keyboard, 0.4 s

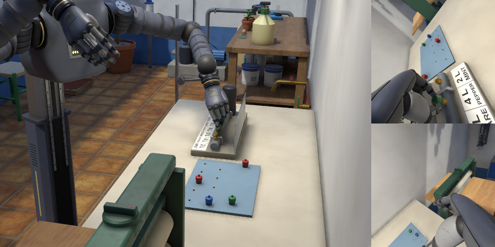R -178 247 1138, 71 67 23, 21 11 -97, 96, tips 15 -12 123, 21 106 124, 4 106 125, -13 107 122, -28 104 102. L 121 608 1540, 28 96 -2, -1 3 100, 5, tips 16 -33 123, 15 -61 125, 7 -45 63, -10 -43 56, -22 -42 51. Base. Camera 696, 0 36 93, 100 -1 0

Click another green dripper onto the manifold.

L> d1 f1 z4 thumb -6 47 27 index -11 -50 30
